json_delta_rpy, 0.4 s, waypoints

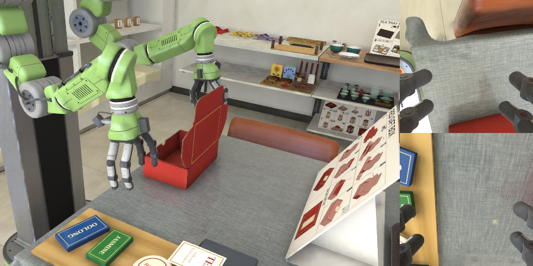R 508 -228 115, 17 1 -99, -12 99 -1, 102, tips 18 -61 148, 18 57 148, -18 57 148, -18 -57 148. L 450 272 124, 18 1 -98, 98 -11 17, 80, tips 18 52 147, 18 -44 147, -18 -44 147, -18 45 147. Base. Camera 948 -790 551, -40 81 -42, 88 47 6

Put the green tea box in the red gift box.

{"right": {"position": {"x": 30.8, "y": -104.5, "z": 2.9}, "rotation": {"roll": 0.3, "pitch": 0.0, "yaw": -5.1}, "grip": 0.87, "thumb": {"thumb_x": 0.0, "thumb_y": -1.8, "thumb_z": -1.2}, "index": {"index_x": 0.0, "index_y": 5.6, "index_z": -1.2}, "middle": {"middle_x": 0.0, "middle_y": 4.9, "middle_z": -1.2}, "ring": {"ring_x": 0.0, "ring_y": -5.6, "ring_z": -1.2}}, "left": {"position": {"x": 0.2, "y": -0.5, "z": -0.1}, "rotation": {"roll": 0.0, "pitch": 0.1, "yaw": 0.0}, "grip": 0.44, "thumb": {"thumb_x": 0.0, "thumb_y": -14.5, "thumb_z": 0.0}, "index": {"index_x": 0.0, "index_y": 12.0, "index_z": 0.0}, "middle": {"middle_x": 0.0, "middle_y": 12.0, "middle_z": 0.0}, "ring": {"ring_x": 0.0, "ring_y": -14.1, "ring_z": 0.1}}, "base": {"forward": 0.0, "left": -0.1, "turn_left": 0.0}}
